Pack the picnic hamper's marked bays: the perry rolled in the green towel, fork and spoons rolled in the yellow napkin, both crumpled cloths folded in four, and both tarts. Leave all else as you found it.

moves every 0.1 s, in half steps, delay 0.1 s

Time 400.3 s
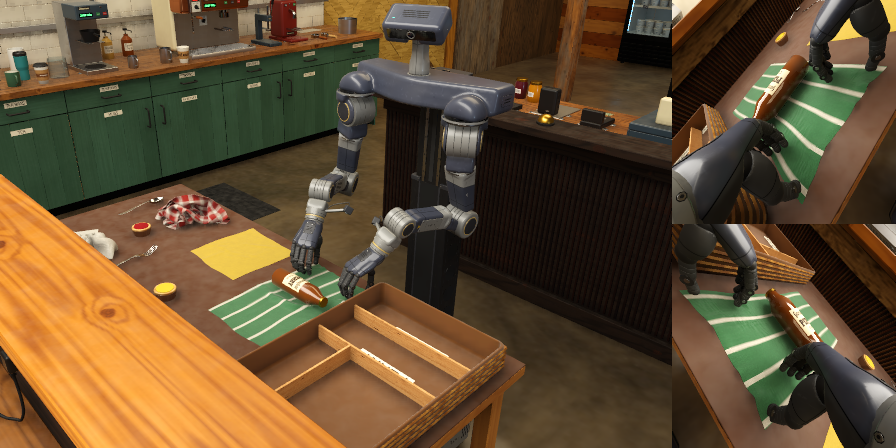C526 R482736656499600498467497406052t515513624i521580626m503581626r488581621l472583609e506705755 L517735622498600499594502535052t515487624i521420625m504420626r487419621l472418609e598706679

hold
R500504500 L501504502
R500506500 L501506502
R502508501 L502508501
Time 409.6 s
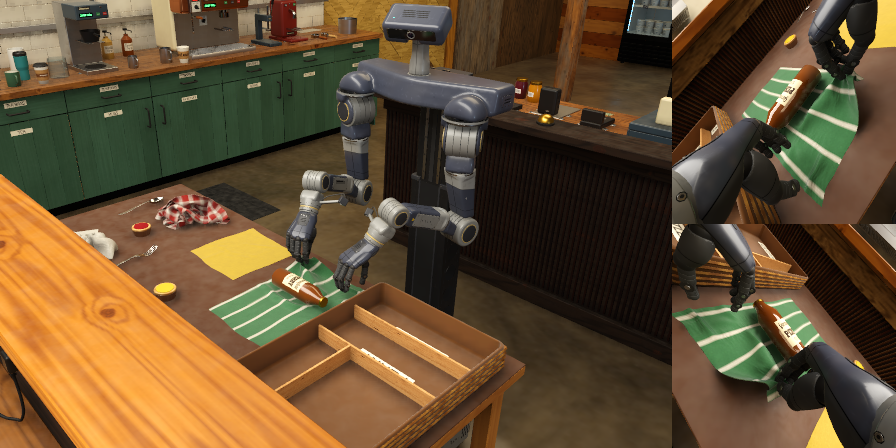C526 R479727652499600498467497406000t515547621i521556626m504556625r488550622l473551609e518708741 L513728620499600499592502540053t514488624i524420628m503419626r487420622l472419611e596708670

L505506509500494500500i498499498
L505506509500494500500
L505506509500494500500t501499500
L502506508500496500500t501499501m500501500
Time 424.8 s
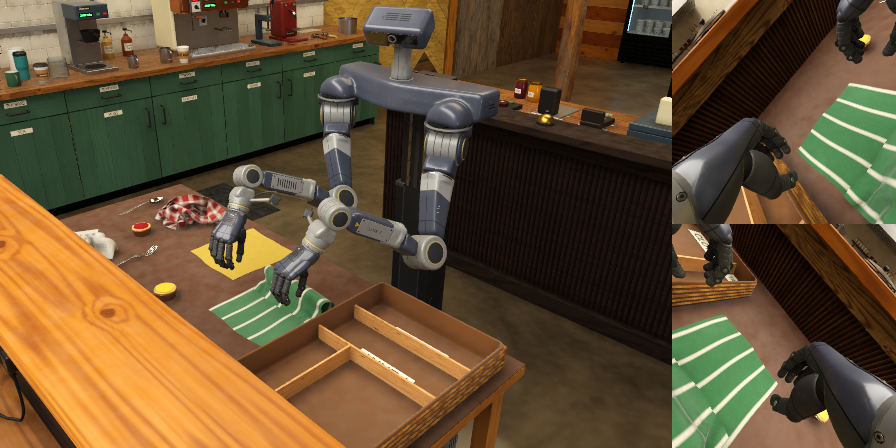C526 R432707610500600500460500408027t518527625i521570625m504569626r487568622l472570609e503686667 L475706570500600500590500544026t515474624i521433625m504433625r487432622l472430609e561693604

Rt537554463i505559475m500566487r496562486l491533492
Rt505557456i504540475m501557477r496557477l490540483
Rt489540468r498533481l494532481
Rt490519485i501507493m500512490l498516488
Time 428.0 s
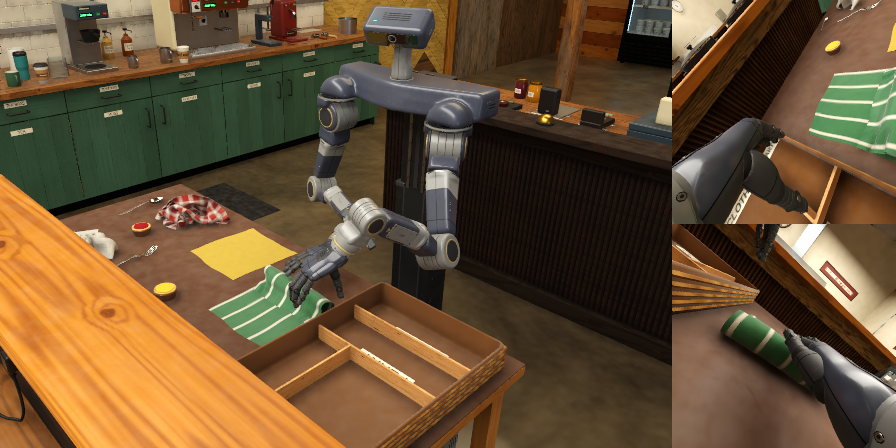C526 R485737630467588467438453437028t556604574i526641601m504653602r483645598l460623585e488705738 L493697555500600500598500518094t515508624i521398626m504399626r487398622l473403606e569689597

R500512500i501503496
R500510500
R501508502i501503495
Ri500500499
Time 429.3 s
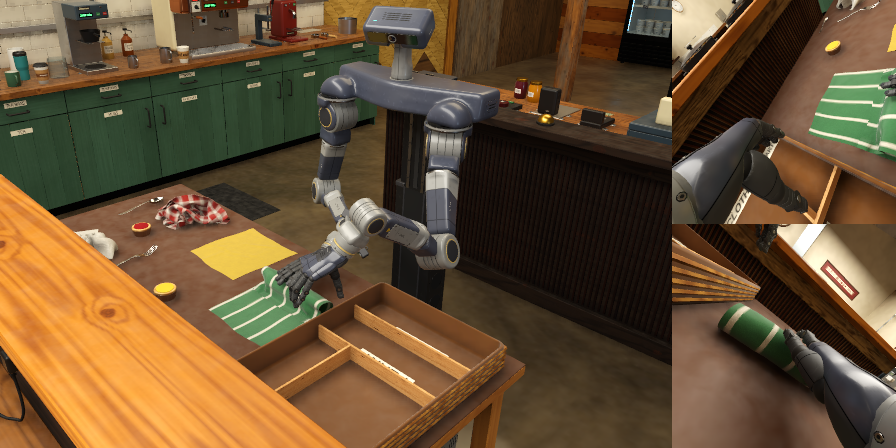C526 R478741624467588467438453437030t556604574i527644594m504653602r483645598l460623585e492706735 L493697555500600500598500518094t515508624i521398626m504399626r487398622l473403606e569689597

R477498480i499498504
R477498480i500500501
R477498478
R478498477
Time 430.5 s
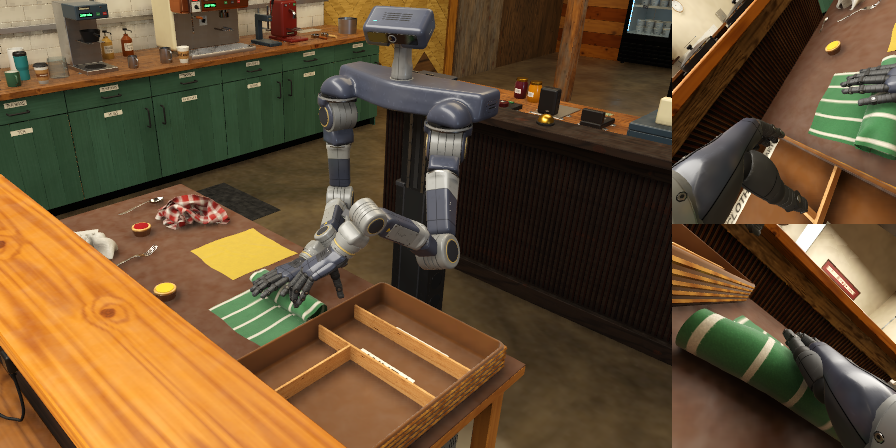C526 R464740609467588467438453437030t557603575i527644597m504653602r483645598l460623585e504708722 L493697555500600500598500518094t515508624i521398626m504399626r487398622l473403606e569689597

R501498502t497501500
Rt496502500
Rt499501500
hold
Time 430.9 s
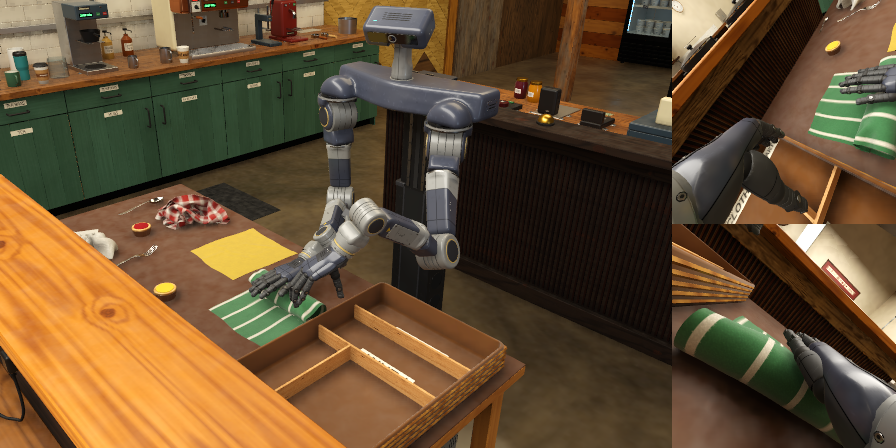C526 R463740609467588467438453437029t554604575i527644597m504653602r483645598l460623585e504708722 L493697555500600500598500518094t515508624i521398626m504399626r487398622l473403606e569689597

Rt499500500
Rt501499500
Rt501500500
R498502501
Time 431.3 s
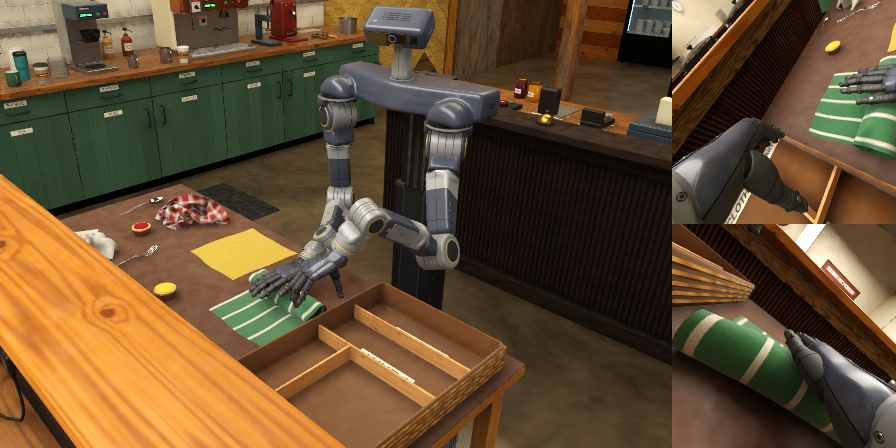C526 R463740609467588466438453437029t554604574i527644597m504653602r483645598l460623585e504708722 L493697555500600500598500518094t515508624i521398626m504399626r487398622l473403606e569689597

R494504495
R489504491
R483504486
R478502484
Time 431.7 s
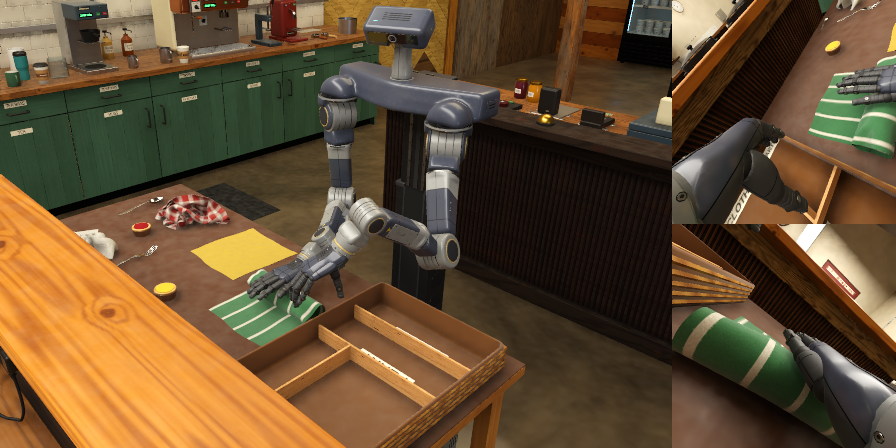C526 R462740607467588466439453437029t555604574i527644597m504653602r483645598l460623585e505708720 L493697556500600500598500518094t515508624i521398626m504399626r487398622l473403606e569689597

R478504484t501500500
R478504484
R479504485t501499500
R479504485t497501500e516496470
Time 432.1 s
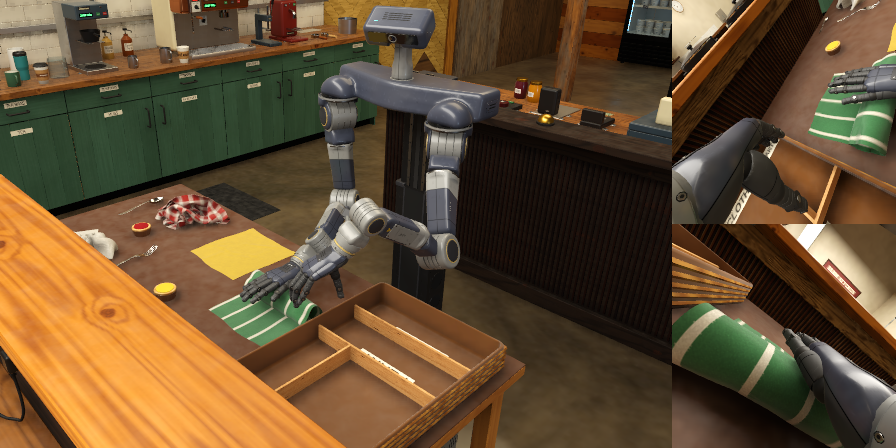C526 R458740602468588466438453437030t557604574i527644597m504653602r483645598l460623585e507708714 L493697555500600500598500518094t515508624i521398626m504399626r487398622l473403606e569689597

R478504484
R478506484t495501500
R479506485t501499500
R481504485
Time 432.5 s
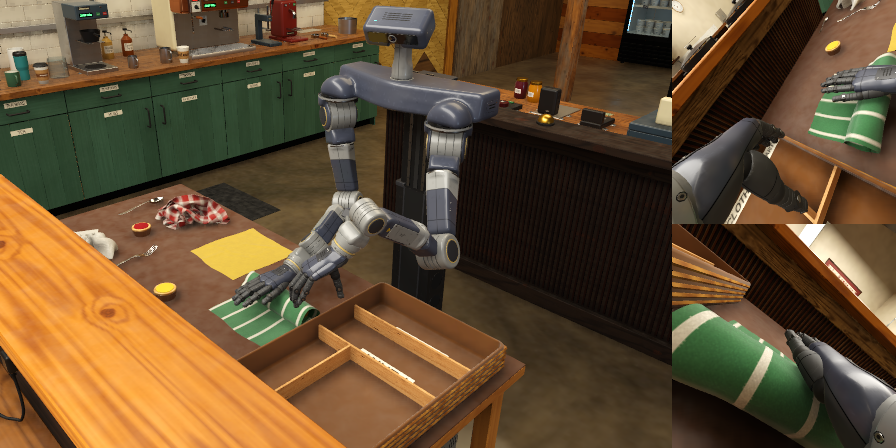C526 R453740598468588466438453437028t552605574i527644597m504653602r483645598l460623585e510707708 L493697556500600500598500518094t515508624i521398626m504399626r487398622l473403606e569689597

R481504485t504499500
R478504484
R478504484
R481502485
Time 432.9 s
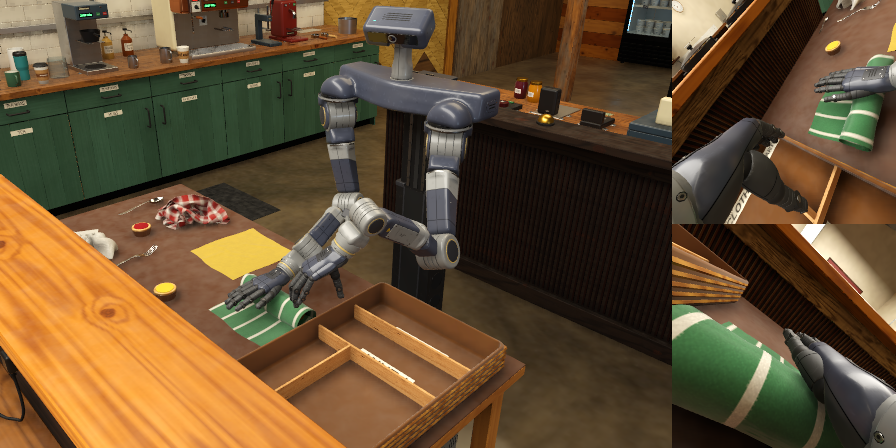C526 R449740594468589467438454437030t556604574i527644597m504653602r483645598l460623585e511706702 L493697555500600500598500518094t515508624i521398626m504399626r487398622l473403606e569689597

R481502485
R479500485
R479500485
R486500488
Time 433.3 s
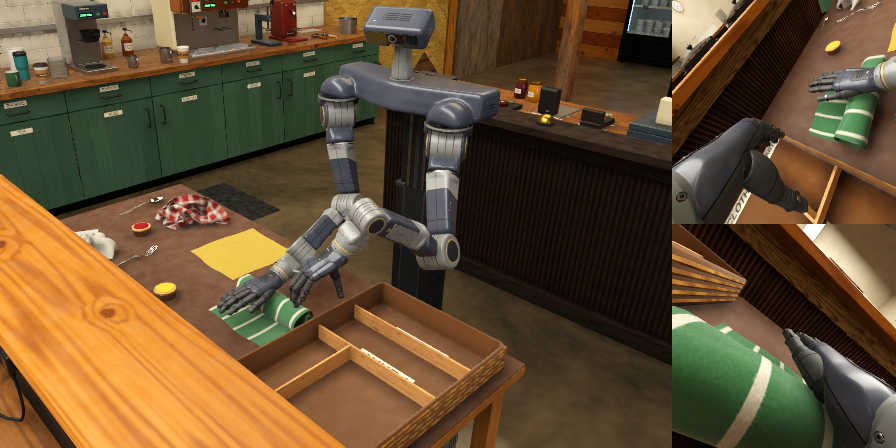C526 R445741589467589467438454437030t556604574i527644597m504653602r483645598l460623585e511704696 L493697555500600500598500518094t515508624i521398626m504399626r487398622l473403606e569689597

R493498496t499500501
L501498504
Rt499500500
hold
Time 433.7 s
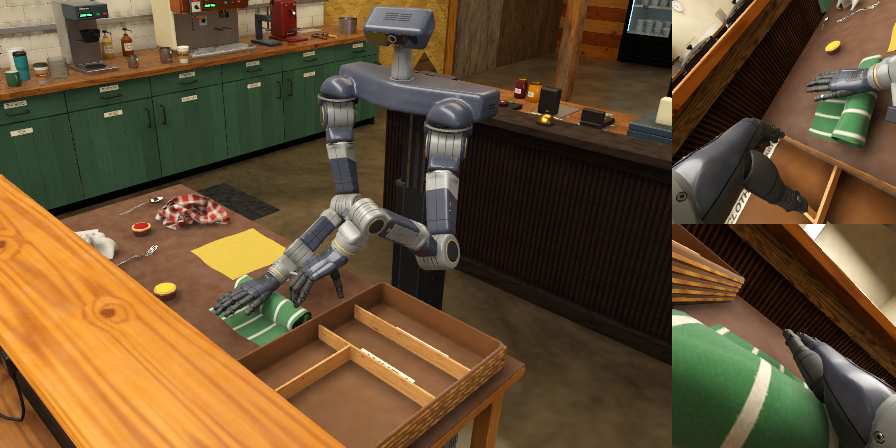C526 R443741588467588467438453437030t556604575i527644597m504653602r483645598l460623585e510703693 L493697555500600500598500518094t515508624i521398626m504399626r487398622l473403606e569689597

hold
R504474507
R510454514
R530462531
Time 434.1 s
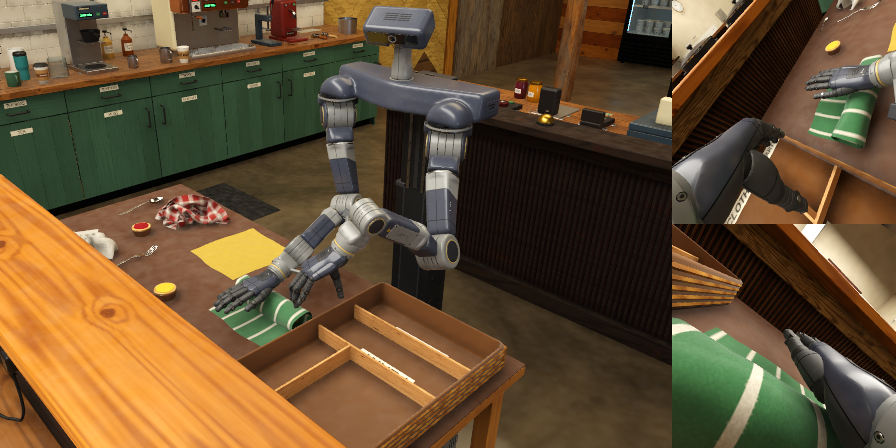C526 R444737589467588466438453437030t555604574i527644597m504653602r483645598l460623585e510703694 L493698555500600500598500518094t515508624i521398626m504399626r487398622l473403606e569689597

R546480549
R555488557
R555492558
R555502557
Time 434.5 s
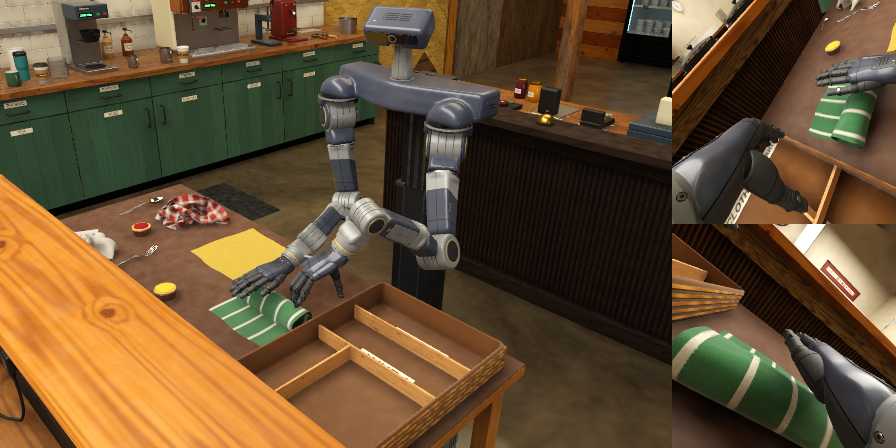C526 R454733599467588466439453437030t555604574i527644597m504653602r483645598l460623585e510707707 L493697556500600500598500518094t515508624i521398626m504399626r487398622l473403606e569689597

R553512557
R553516557
R551518551
R533520534
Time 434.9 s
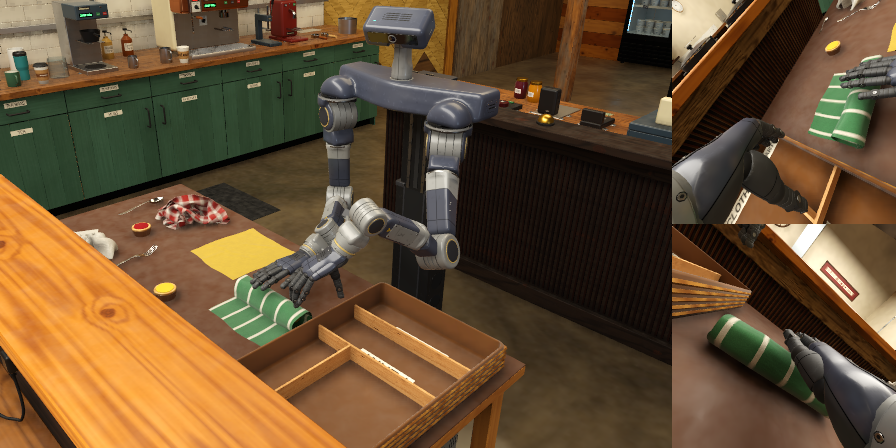C526 R466735611467588466439453437030t555604574i527644597m504653602r483645598l460623585e503708723 L493697556500600500598500518094t515508624i521398626m504399626r487398622l473403606e569689597

R513522515
R504524505
R502522501
R492514494
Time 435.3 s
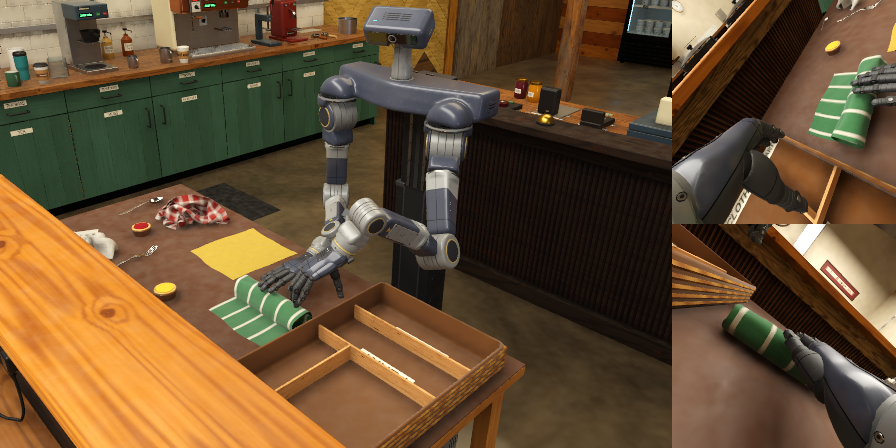C526 R469740614467588466438453437030t555604574i527644597m504653602r483645598l460623585e500708728 L493697555500600500598500518094t515508624i521398626m504399626r487398622l473403606e569689597

R483502484
R477500480
R477498478
R477500480
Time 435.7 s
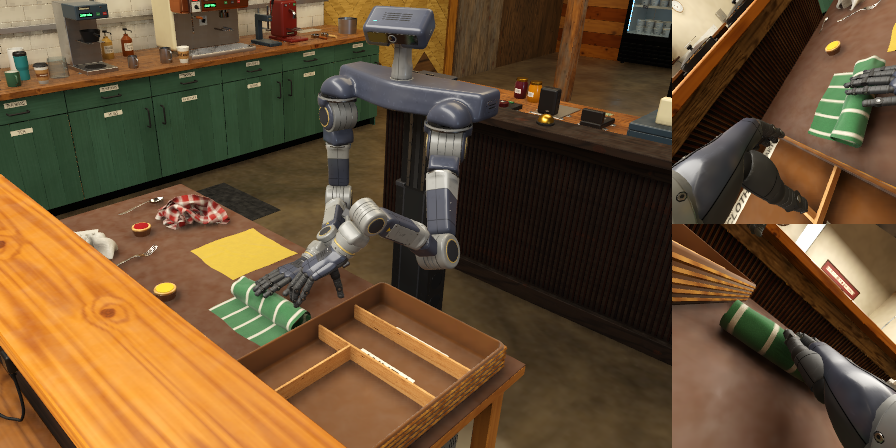C526 R465741610467588467439453437030t555604574i527644597m504653602r483645597l460624585e502708724 L493697556500600500598500518094t515508624i521398626m504399626r487398622l473403606e569689597

R477498480
R477498480l499499500
R477500480
R477500480e523496464
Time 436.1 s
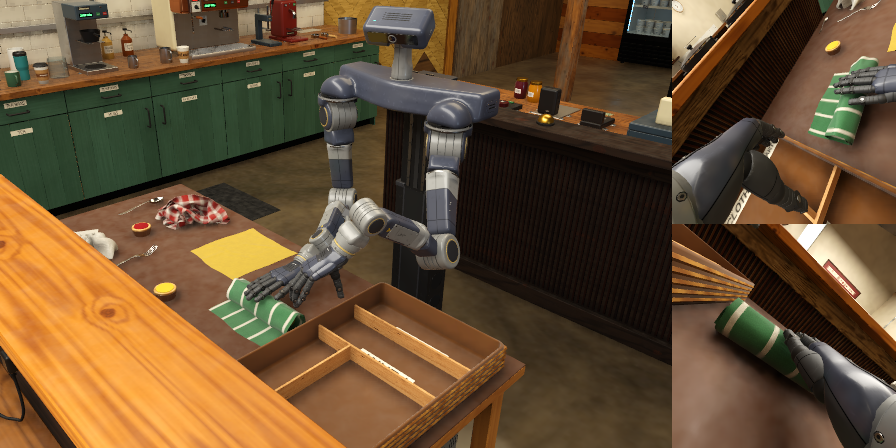C526 R460741605467588467439453437030t555604574i527644597m504653602r483645597l460623585e506708718 L493697555500600500598500518094t515508624i521398626m504399626r487398622l473403606e569689597

R477500480
R479500479t500500501
R477500480
R475500480
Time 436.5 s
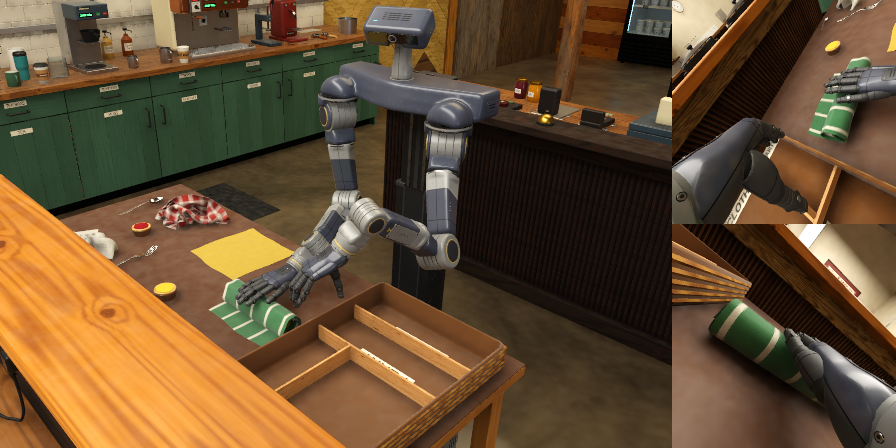C526 R455741600467588466438453437029t556604574i527644597m504653602r483645597l460623585e510707711 L493697556500600500598500518094t515508624i521398626m504399626r487398622l473403606e569689597

R475500480
R477500480t501499502
R477502480
R475502480t501498502
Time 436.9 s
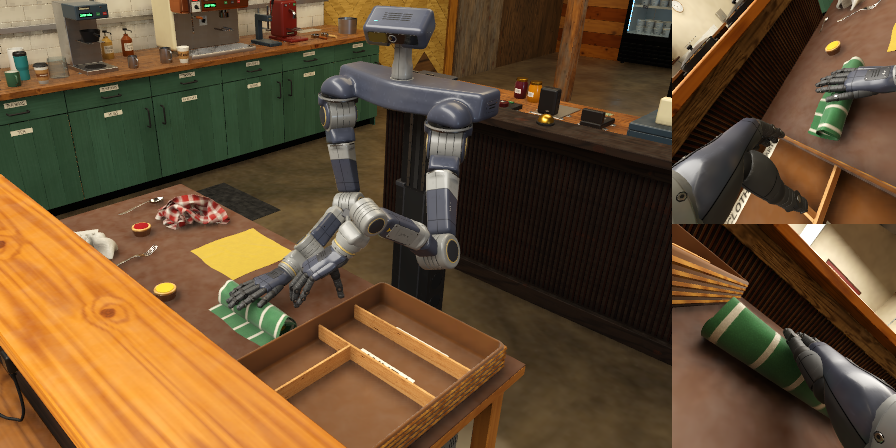C526 R450740594467588466439453437029t557604574i527644597m504653602r483645597l460623585e511706703 L493697556500600500598500518094t515508624i521398626m504399626r487398622l473403606e569689597

R475504480
R477504480t499499502
R477504480
R477504480
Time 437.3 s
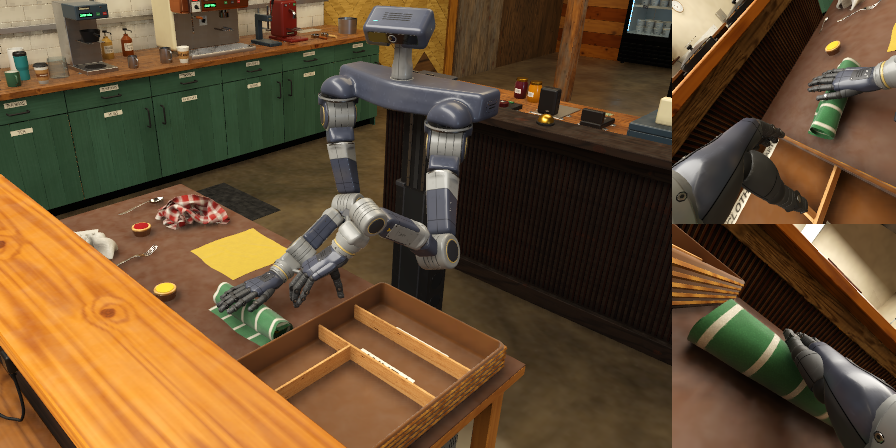C526 R445740589467588466438453437029t555604574i527644597m504653602r483645597l460623585e511704695 L493697556500600500598500518094t515508624i521398626m504399626r487398622l473403606e569689597

R477504480
R477504480
R476504482
R476504482
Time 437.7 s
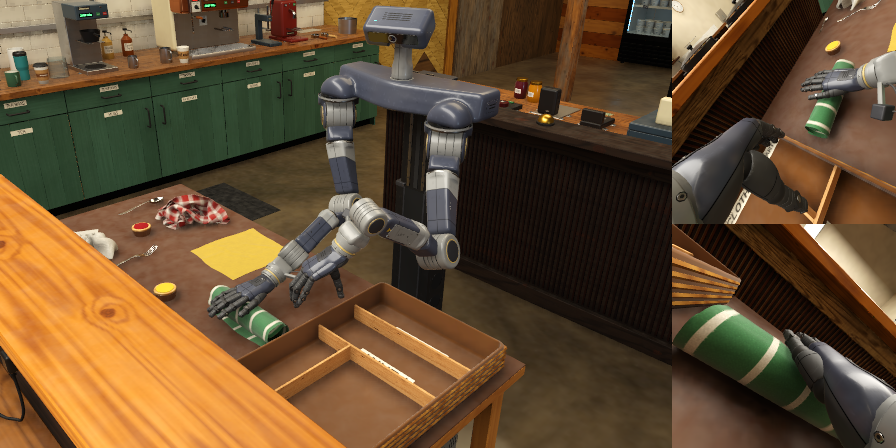C526 R439740584467588466438453437030t555603575i527644597m504653602r483645597l460623585e509701688 L493697555500600500598500518094t515508624i521398626m504399626r487398622l473403606e569689597

R476504482t501500500
R475506480
R476506482
R476506484t499501499
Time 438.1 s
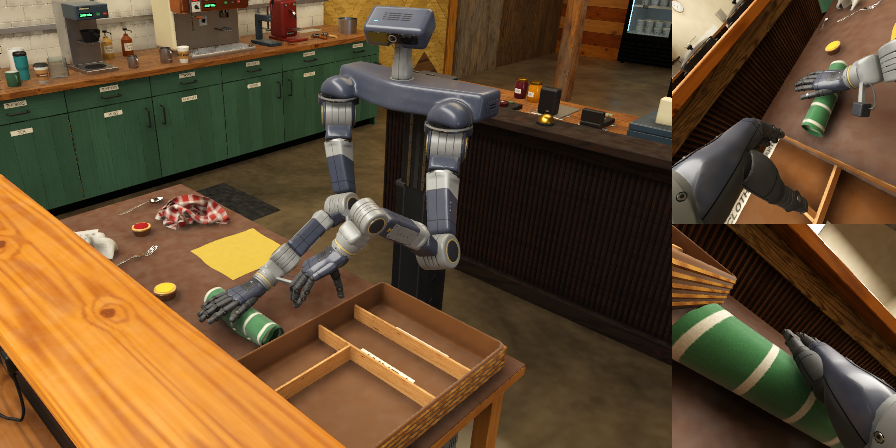C526 R434740578467588466438453437030t556603575i527644597m504653602r483645597l460623585e506697680 L493697555500600500598500519094t515508624i521398626m504399626r487398622l473403606e569689597

R476504482t501500499
R474504483
R476504484t500500499
R476504484t499501500
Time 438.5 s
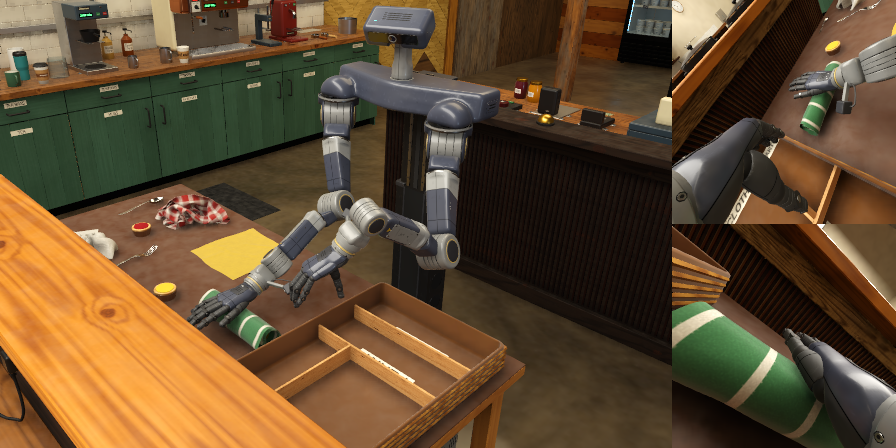C526 R429740573467588467438453437030t557603574i527644597m504653602r483645597l460623585e501693674 L493697556500600500598500518094t515508624i521398626m504399626r487398622l473403606e569689597

R476504484
R478504484
R478504484
R478502484
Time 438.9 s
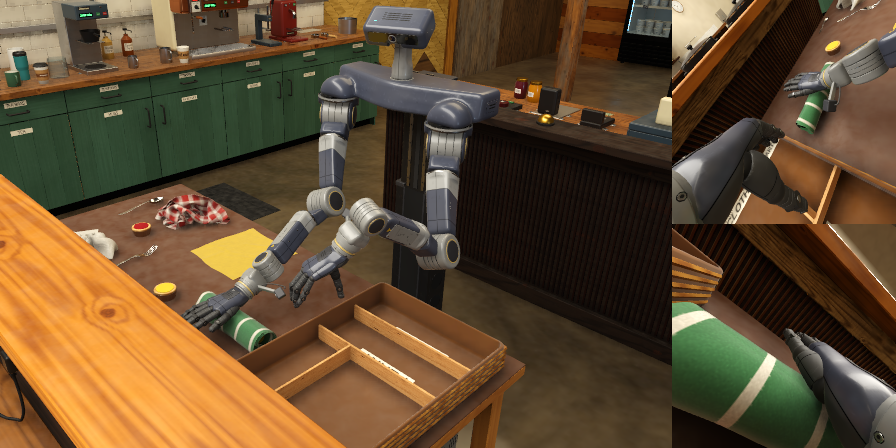C526 R423740567468589467438454437029t556604574i527644597m504653602r483645597l460623585e491686668 L493697555500600500598500518094t515508624i521398626m504399626r487398622l473403606e569689597

R479500485
R486500496
Rt500500501
hold
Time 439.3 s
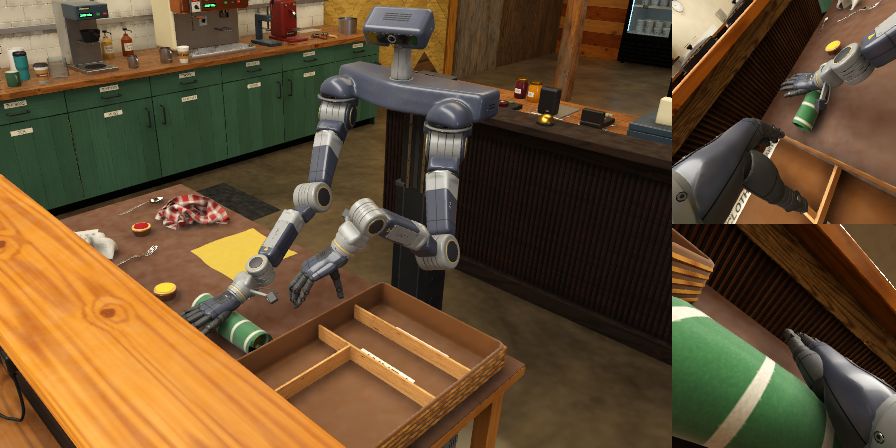C526 R420741564467589467438454437029t556604574i527644597m504653602r483645597l460623585e484682665 L493698555500600500598500518094t515508624i521398626m504399626r487398622l473403606e569689597

hold
hold
R506478506
R507458510
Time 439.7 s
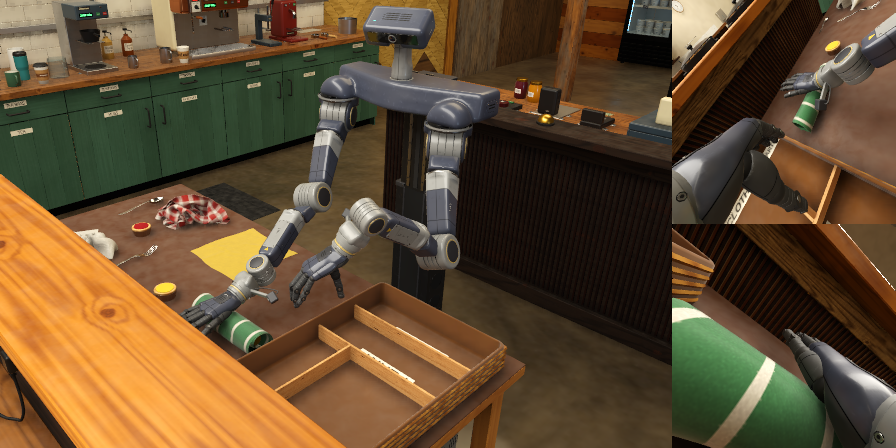C526 R420741564467589467438454437030t556603575i527644597m504653602r483645597l460623585e484682665 L493697555500600500598500519094t515508624i521398626m504399626r487398622l473403606e569689597

R506448521
R507448529
R503454537502500499500e539518513
R495460545505498496500
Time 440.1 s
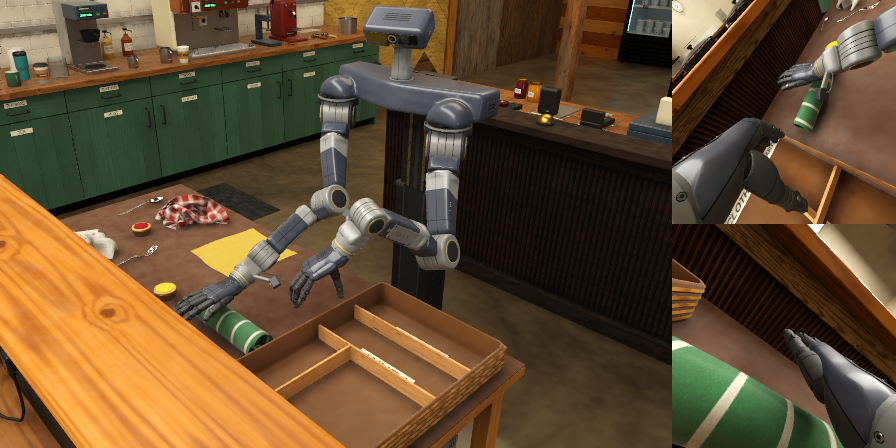C526 R422730568467588466438453437030t556603575i527644597m504653602r483645597l460623585e497686666 L493697555500600500598500518094t515508624i521398626m504399626r487398622l473403606e569689597

R493464552505496496500
R492464563507496496500
R490466578508494493500
R487466588508494491500
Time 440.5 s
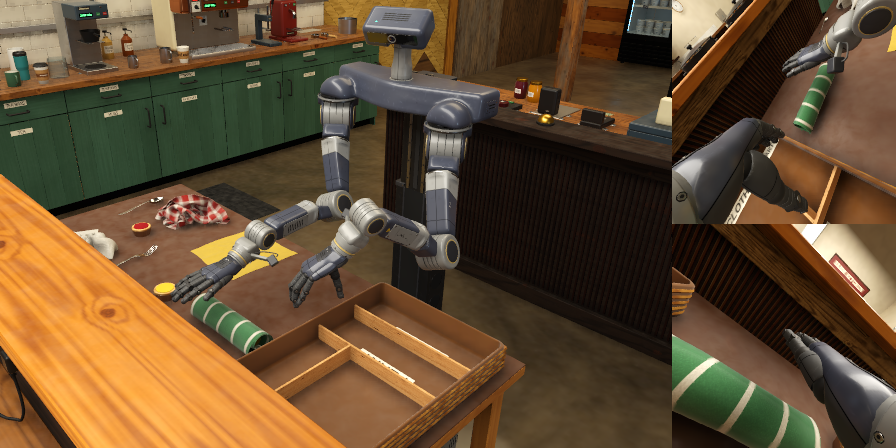C526 R420722583472591471438459432030t556603575i527644597m504653602r483645597l460623585e500694676 L493697555500600500598500518094t515508624i521398626m504399626r487398622l473403606e569689597

R487468589508494491500
R487468589508494493500
R484468591508494493500
R484468591510494491500
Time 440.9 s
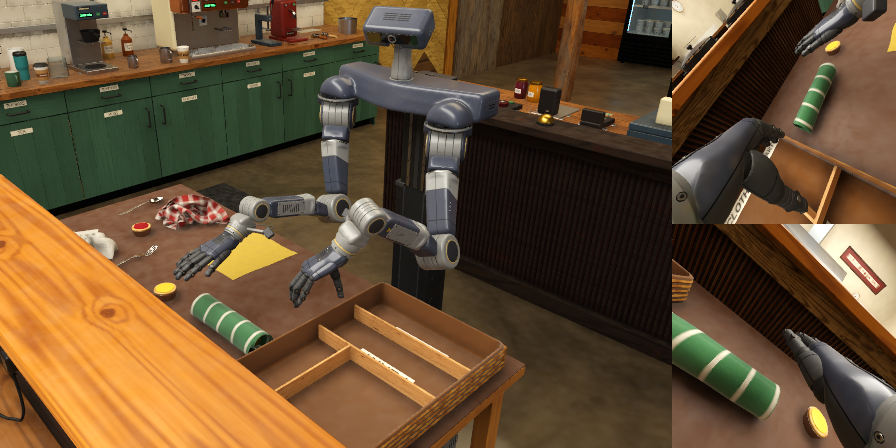C526 R418715601477594474440466428030t556603575i527644597m504653602r483645597l460623585e499699683 L493697556500600500598500518094t515508624i521398626m504399626r487398622l473403606e569689597

R484468591510496491500
R484470593510496493500e487500506
R484470593508496493500e485498500
R484468593508496491500
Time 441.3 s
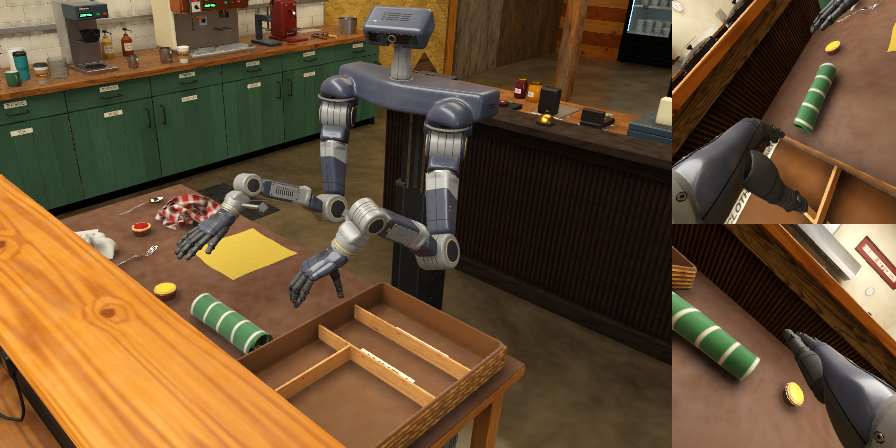C526 R415709621483597480442474423030t556603575i527644597m504653602r483645597l460623585e496701687 L493697556500600500598500518094t515508624i521398626m504399626r487398622l473403606e569689597

R484470591510496491500
R485468590510494491500
R485468590510494491500
R489476566
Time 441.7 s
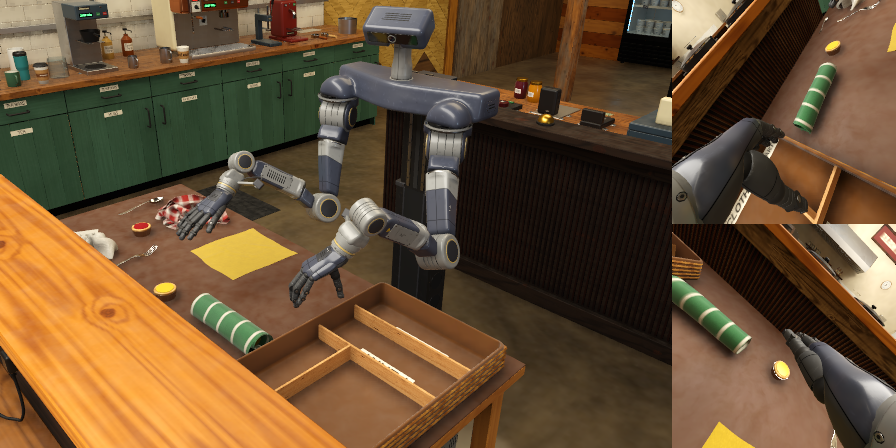C526 R412702641490599486444483419030t556603575i527644597m504653602r483645597l460623585e491700687 L493697556500600500598500518094t515508624i521398626m504399626r487398622l473403606e569689597

R494490529503500497500
R500498506
hold
hold
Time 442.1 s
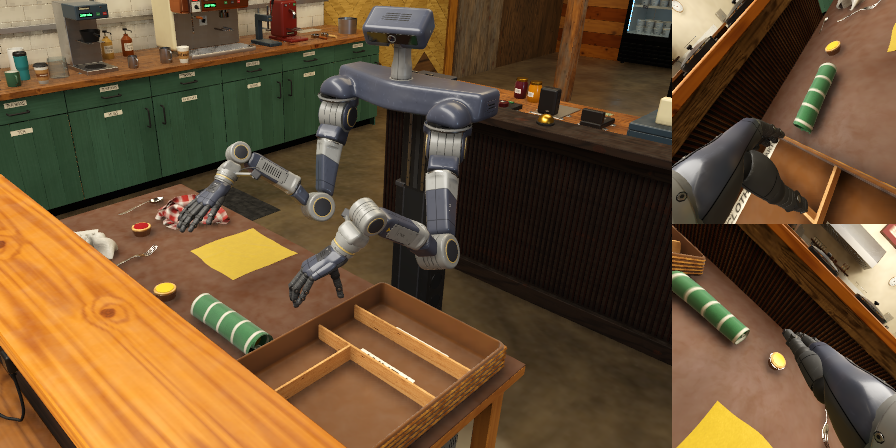C526 R410700647492599489444486418030t556603575i527644597m504653602r483645597l460623585e487699686 L493697556500600500598500518094t515508624i521398626m504399626r487398622l473403606e569689597

hold
L469502516498490501500t500505499i500496499m500494500r500495500l500494497
L436506530498480501500
L423508534500478500500l499494497
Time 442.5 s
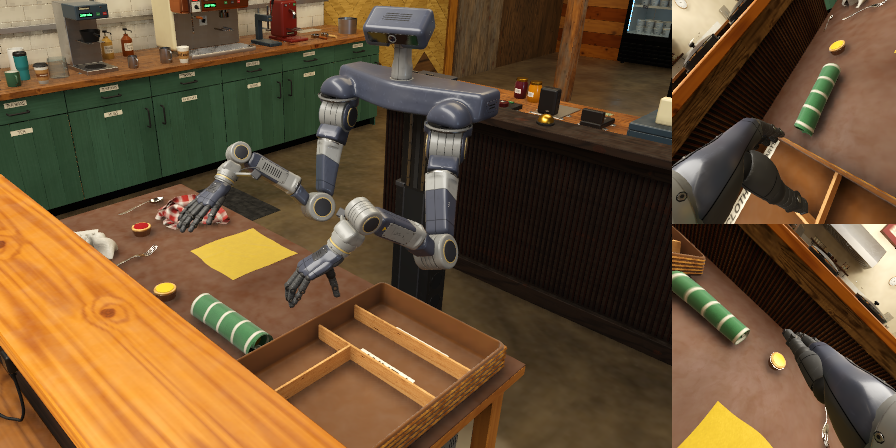C526 R411700647492599489444486418030t556603575i527644597m504653602r483645597l460623585e486699686 L488698557500600500597500524096t515510624i521397625m504396626r487395622l473400605e568689597

L423508534500478500500
L424508533500478500500i500498499
L426506533498478501500
L426506533498478501500
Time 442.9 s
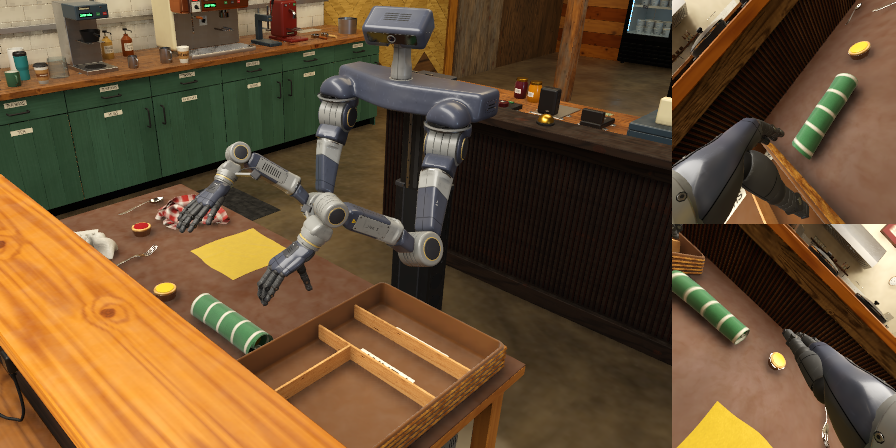C526 R410700647492599489444486418030t556603575i527644597m504653602r483645597l460623585e487699686 L468700565500600500591500542096t515512623i521398625m504394626r487393622l472396602e555687599

L426508533500478500500
L424510533500478500500
L424514533499478502500e447476510
L424518533499478502500e445474512
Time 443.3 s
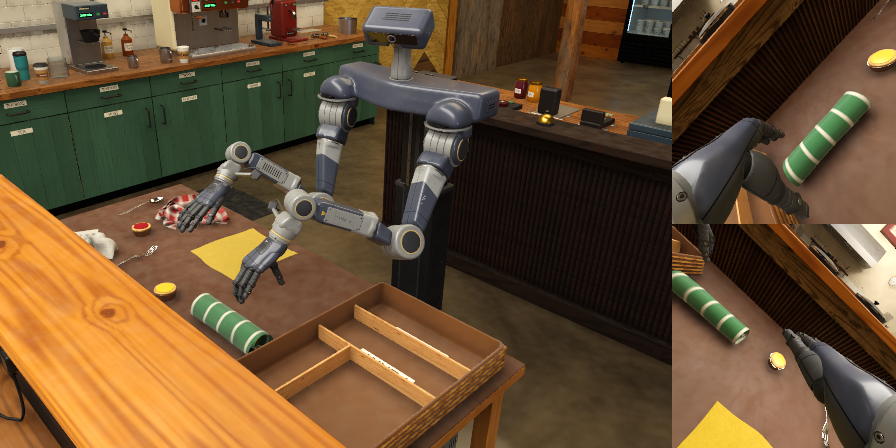C526 R410700647492599489444486418030t556603575i527644597m504653602r483645597l460623585e487699686 L453702571501600500583499555096t515512623i521398626m504394626r487393622l472396602e546684601

L426522533498476501500e439470520
L424528533500478500500
L430528530501480502500
L460518518499486502500
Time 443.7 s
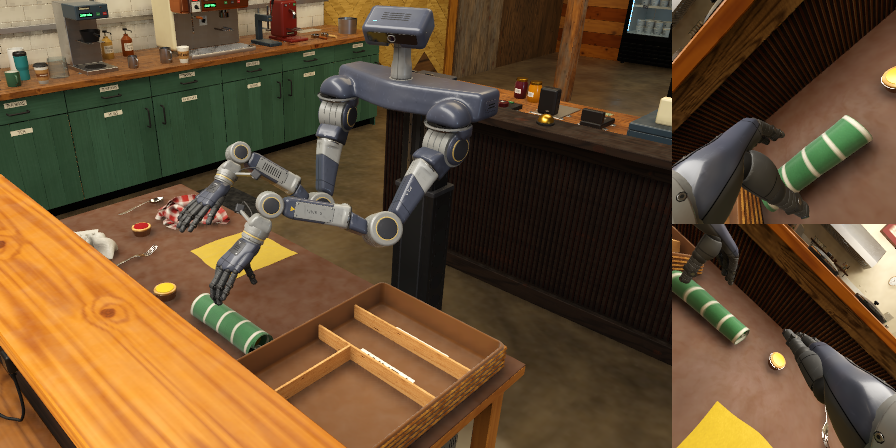C526 R410700647492599489444486418030t556603575i527644597m504653602r483645597l460623585e487698686 L436708578501600500573499569096t515512623i521398626m504394626r487393622l472396602e533677605

L490504507
hold
hold
hold
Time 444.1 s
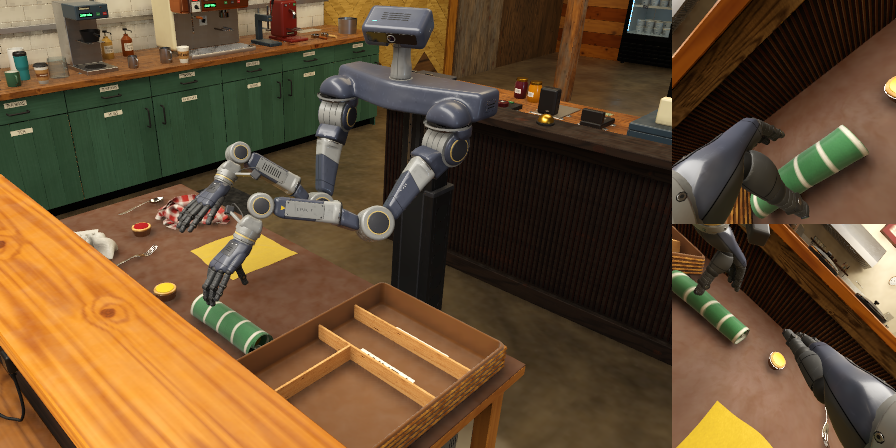C526 R410700647492599489444486418030t556603575i527644597m504653602r483645597l460623585e487698686 L432710580500600500570500572096t515512623i521398626m504394626r487393622l472396602e528675608

hold
L502500499
hold
L504498499
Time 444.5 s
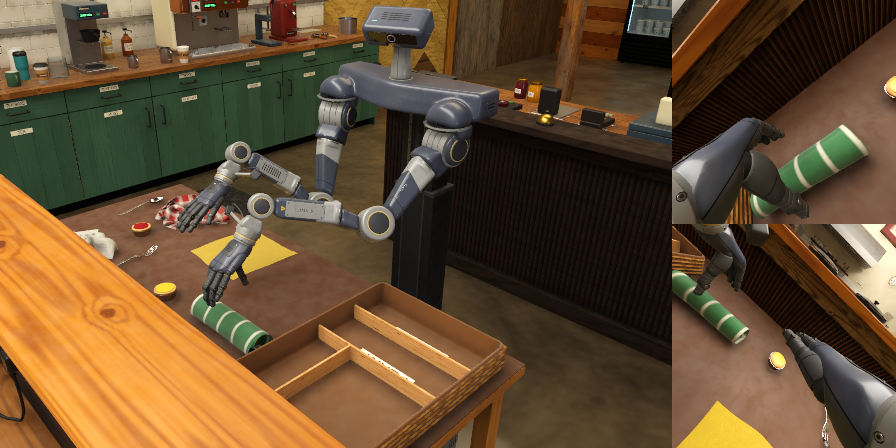C526 R410700647492599489444486418030t556603575i527644597m504653602r483645597l460623585e487698686 L432710580500600500570500572096t515512623i521398626m504394626r487393622l472396602e528675608

hold
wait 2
Rt503499501i499498502m500500501
Rt518482511i498490511m500494507r500498502l501500501
Rt521454529i496478519m500482515r502489510l502498504
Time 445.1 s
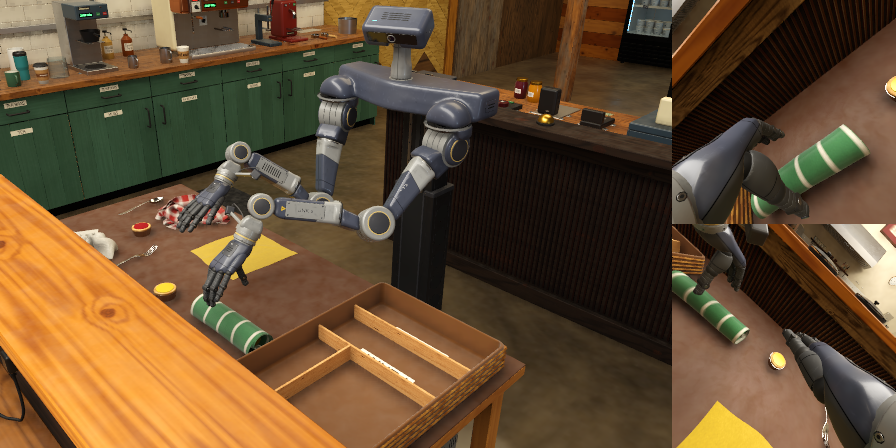C526 R410700647492599489444486418030t558602575i527642598m504653602r483645597l460623585e487698686 L432710580500600500570500572096t515512623i521398626m504394626r487393622l472396602e528675608

Rt500426543i495471521m500466519r503481516l505493509
Rt457412539i496473516m500465516r504468520l509487513
Rt441430520m500477508l509485513
Rt459460504m500487503r502483507l506490508
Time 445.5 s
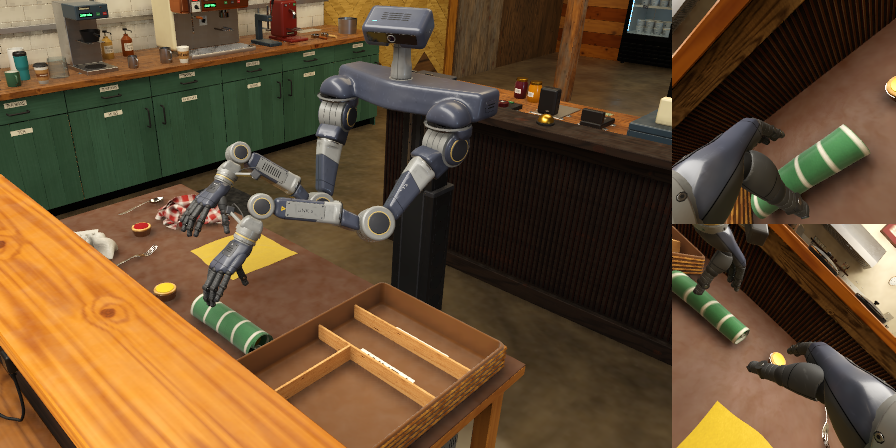C526 R410700647492599489444486418072t562530620i522614621m504620623r486624615l465616594e487698686 L432710580500600500570500572096t515512623i521398626m504394626r487393622l472396602e528675608

Rt483481497l503494504
Rt492493498
hold
L500510500
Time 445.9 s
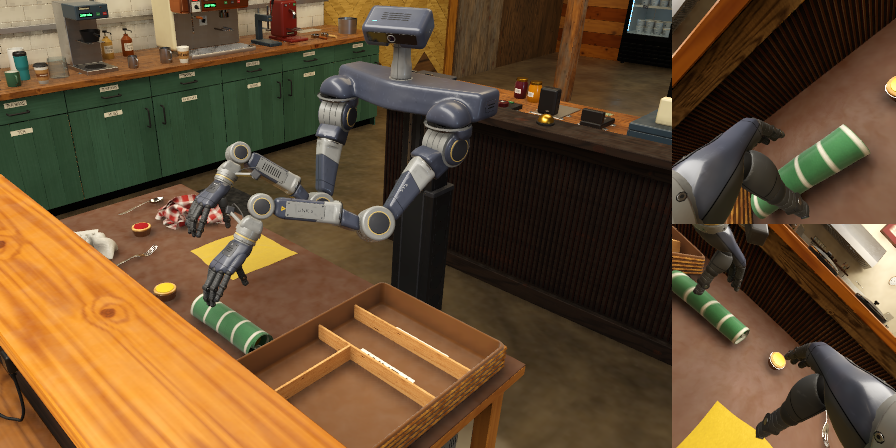C526 R410700647492599489444486418096t519489623i521606624m504607625r488607621l471604602e487698686 L432710580500600500570500572096t515512623i521398626m504394626r487393622l472396602e528675608

L494532500500498500500
L490546501
L487548500500496500500
L491546498
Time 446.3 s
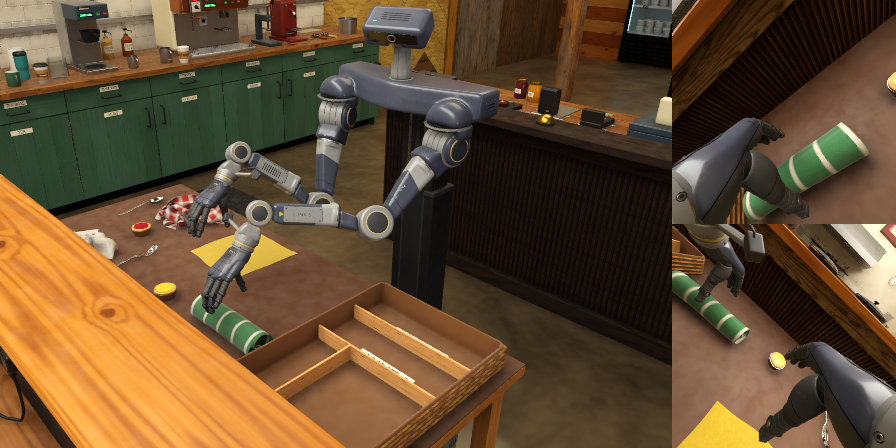C526 R410700647492599489444486418096t515488623i521606624m504607625r488607622l472604602e487698686 L431716579500600500569500572096t515512623i521398626m504394626r487393622l472396602e527675609

L496544501
L502544501
L504542501
L504540501
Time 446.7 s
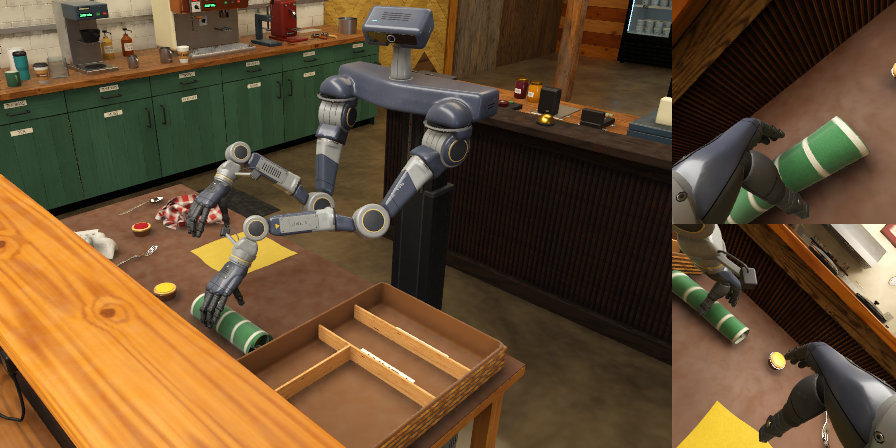C526 R410700647492599489444486418096t515488623i521606624m504607625r488607622l472604602e487698686 L429728579500600500568500573096t515512623i521398626m504394626r487393622l472396602e525676612

L502534501
L502522501
L502508501
hold
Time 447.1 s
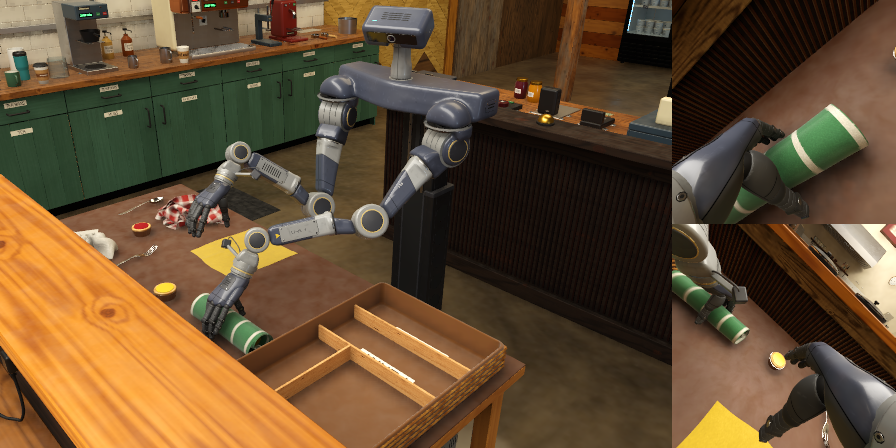C526 R410700647492599489444486418096t515488623i521606624m504607625r488607622l472604602e487698686 L429735579500600500568500573096t515512623i521398626m504394626r487393622l472396602e525676613

hold
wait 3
L502496501
hold
hold
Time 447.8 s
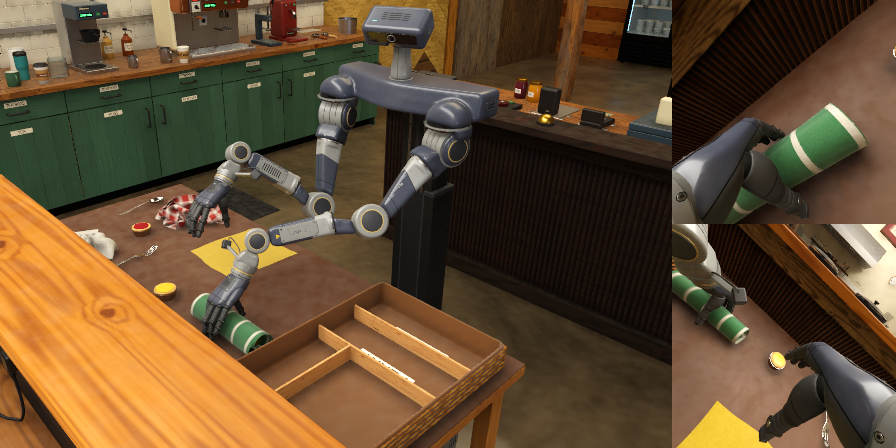C526 R410700647492599489444486418096t515488623i521606624m504607625r488607622l472604602e487698686 L429735579500600500568500573096t515512623i521398626m504394626r487393622l472396602e525676613

L504498501
hold
Lt500491502i500502500m500505500r500505500l501503502
hold
Lt500492501m500504500r500504500l500503502
Lt500496500m500504500r500504500l500503501
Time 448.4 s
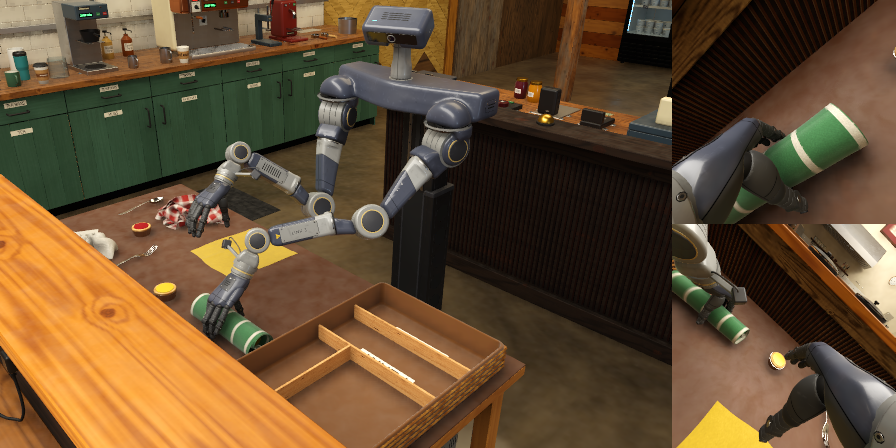C526 R410700647492599489444486418096t515488623i521606624m504607625r488607622l472604602e487698686 L429735579500600500568500573089t515505625i521404627m504398626r487398622l472398604e525676613

L502498501t500497500m500504500r500504500l500503502
Lt500496500i500494498m500504500r500504500l500505502
Li500492498m500505500r500504500l500505502
Lt500496500i500492498m500505500r500505500l500501501
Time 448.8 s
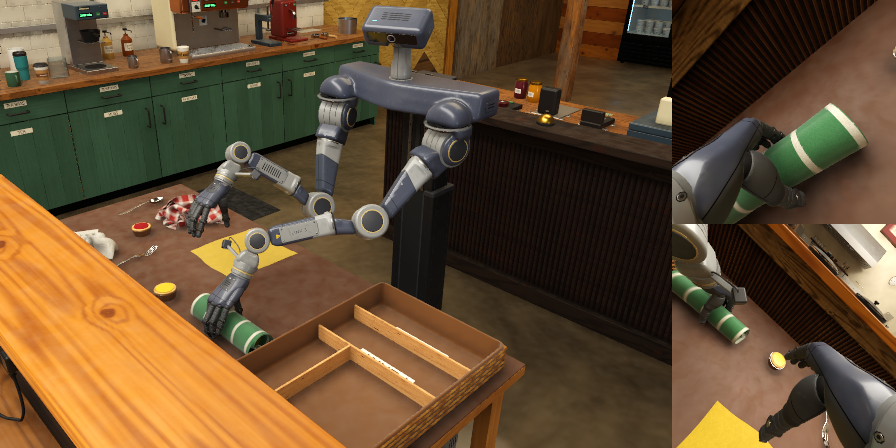C526 R410700647492599489444486418096t515488623i521606624m504607625r488607622l472604602e487698686 L429735579500600500568500573082t515501625i521404627m504402625r487402622l472403606e525676613

Lt500497500m500505500r500504500l500505502
Lt500497500m500505500r500505500l500510502
Lt500497500m500505500r500505500l500505502
Lt500497500m500505500r500505500l500502500
